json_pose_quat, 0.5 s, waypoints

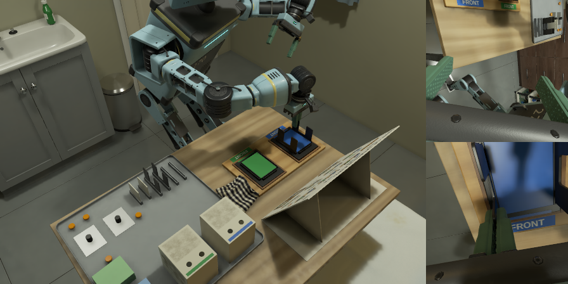R 586 -72 75, 0 1 -100, -27 -96 -1, 2. L 410 100 265, 0 -74 -68, -52 -58 63, 110. Base. Camera 971 -1123 1029, -43 57 -69, 82 57 -4
{"right": {"position": [0.586, -0.072, 0.075], "rotation": [0.004, -0.991, 0.135, 0.000], "gripper": 0.002}, "left": {"position": [0.410, 0.100, 0.265], "rotation": [0.388, 0.882, -0.246, 0.106], "gripper": 0.110}, "base": [0.000, 0.000, 0.000]}

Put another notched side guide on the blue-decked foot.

{"right": {"position": [0.587, -0.073, 0.071], "rotation": [0.002, -0.991, 0.135, 0.004], "gripper": 0.022}}
